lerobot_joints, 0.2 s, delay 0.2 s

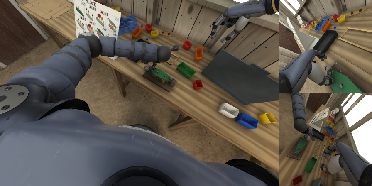R joints 87 46 -71 89 100 -72 -20, 579 -161 1183, 0 0 -100, 46 89 0, 24, tips 15 27 124, 23 66 126, 6 66 125, -10 40 66, -22 39 59. L joints 68 21 -91 92 38 -101 121, 553 107 927, 0 0 -100, -65 -76 0, 72, tips 15 -3 125, 24 -90 125, 6 -90 125, -10 -40 66, -21 -39 60. Torso joints 790. Base. Head 20 66. Camera 106 20 1478, 38 14 -91, 33 -94 0
{"right_j1.pos": 87.4, "right_j2.pos": 45.8, "right_j3.pos": -70.6, "right_j4.pos": 89.4, "right_j5.pos": 100.2, "right_j6.pos": -72.5, "right_j7.pos": -19.7, "right_grip.pos": 25, "right_thumb_x.pos": 15.1, "right_thumb_y.pos": 27.4, "right_thumb_z.pos": 124.5, "right_index_x.pos": 23.4, "right_index_y.pos": 66.2, "right_index_z.pos": 125.7, "right_middle_x.pos": 6.4, "right_middle_y.pos": 66.2, "right_middle_z.pos": 125.1, "right_ring_x.pos": -9.8, "right_ring_y.pos": 40.2, "right_ring_z.pos": 65.9, "right_little_x.pos": -21.6, "right_little_y.pos": 39.2, "right_little_z.pos": 59.3, "left_j1.pos": 68.5, "left_j2.pos": 20.8, "left_j3.pos": -91.5, "left_j4.pos": 91.6, "left_j5.pos": 37.7, "left_j6.pos": -101.4, "left_j7.pos": 120.8, "left_grip.pos": 75, "left_thumb_x.pos": 15.0, "left_thumb_y.pos": -3.4, "left_thumb_z.pos": 124.7, "left_index_x.pos": 23.5, "left_index_y.pos": -90.3, "left_index_z.pos": 125.5, "left_middle_x.pos": 5.8, "left_middle_y.pos": -90.2, "left_middle_z.pos": 124.9, "left_ring_x.pos": -9.8, "left_ring_y.pos": -40.3, "left_ring_z.pos": 65.9, "left_little_x.pos": -21.5, "left_little_y.pos": -38.9, "left_little_z.pos": 59.7, "t1.pos": 789.9, "forward.pos": 0.0, "left.pos": 0.0, "turn_left.pos": 0.0, "pan.pos": 19.5, "tilt.pos": 65.9}

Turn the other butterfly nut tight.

{"right_j1.pos": 87.4, "right_j2.pos": 45.7, "right_j3.pos": -70.6, "right_j4.pos": 89.3, "right_j5.pos": 100.2, "right_j6.pos": -72.5, "right_j7.pos": -19.7, "right_grip.pos": 25, "right_thumb_x.pos": 15.1, "right_thumb_y.pos": 27.6, "right_thumb_z.pos": 124.2, "right_index_x.pos": 23.4, "right_index_y.pos": 66.4, "right_index_z.pos": 125.7, "right_middle_x.pos": 6.7, "right_middle_y.pos": 66.4, "right_middle_z.pos": 124.9, "right_ring_x.pos": -9.9, "right_ring_y.pos": 40.1, "right_ring_z.pos": 66.1, "right_little_x.pos": -21.4, "right_little_y.pos": 39.2, "right_little_z.pos": 59.4, "left_j1.pos": 67.8, "left_j2.pos": 19.8, "left_j3.pos": -91.4, "left_j4.pos": 93.5, "left_j5.pos": 37.5, "left_j6.pos": -103.6, "left_j7.pos": 122.7, "left_grip.pos": 44, "left_thumb_x.pos": 15.1, "left_thumb_y.pos": -18.6, "left_thumb_z.pos": 124.8, "left_index_x.pos": 23.5, "left_index_y.pos": -71.6, "left_index_z.pos": 125.5, "left_middle_x.pos": 5.8, "left_middle_y.pos": -71.7, "left_middle_z.pos": 125.8, "left_ring_x.pos": -10.1, "left_ring_y.pos": -40.0, "left_ring_z.pos": 66.2, "left_little_x.pos": -21.0, "left_little_y.pos": -38.6, "left_little_z.pos": 59.1, "t1.pos": 789.8, "forward.pos": 0.1, "left.pos": 0.0, "turn_left.pos": 0.0, "pan.pos": 19.5, "tilt.pos": 65.9}
